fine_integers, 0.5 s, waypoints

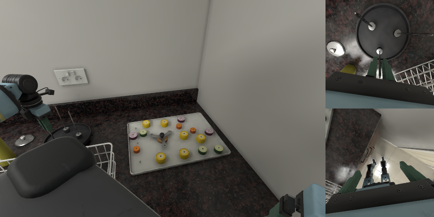R 271 -111 239, 9 0 -100, 0 -100 0, 110. L 182 741 128, 1 0 -100, 16 -99 0, 15. Base. Head 35 34. Camera 77 51 554, 68 47 -56, 57 -82 0
27105,-11127,23929,31362,-3,1430,11000,18206,74076,12768,31273,2552,192,1457,0,0,0,6092,5947

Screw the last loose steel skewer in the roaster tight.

27145,-11098,23910,31362,-4,1425,11000,18199,74075,12752,31276,2467,184,0,7,-7,-3,6079,5948
